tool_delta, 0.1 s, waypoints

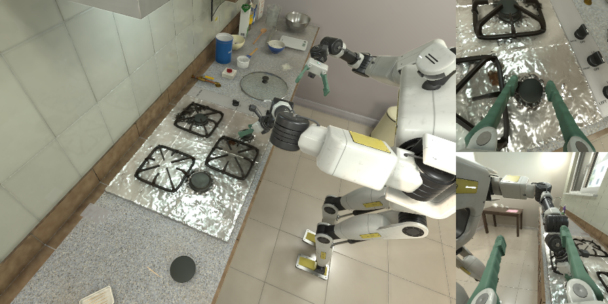R 416 654 950, -30 7 -95, -93 -24 28, 124. L 161 953 952, -44 79 43, 70 0 71, 65. Camera 991, 5 76 64, 100 -7 0

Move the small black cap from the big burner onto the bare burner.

R500500500 L500500500501500499503
